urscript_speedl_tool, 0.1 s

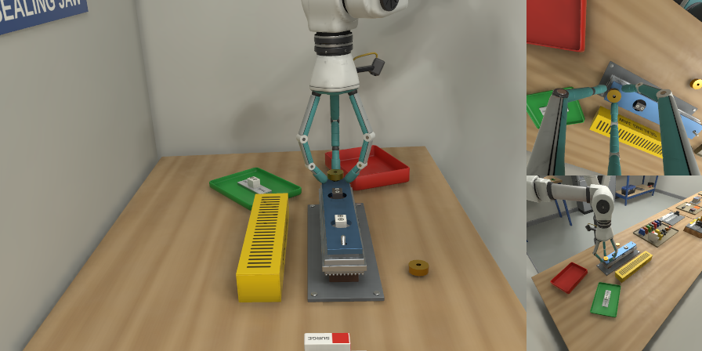R 100 350 891, 0 100 0, -11 0 -99, 34, tips 0 -24 199, 20 12 199, -20 12 200. Base. Camera 429, -2 36 93, 100 7 0

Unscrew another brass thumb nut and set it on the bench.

speedl(in_tool([0.003, 0.007, -0.002, 0.00, 0.00, 2.19]), a=5)
rq_move(204)
set_thumb([0.000, 0.000, 0.000])
set_index([0.000, 0.000, 0.000])
set_middle([0.000, 0.000, 0.000])
set_base([0.000, 0.000, 0.00])
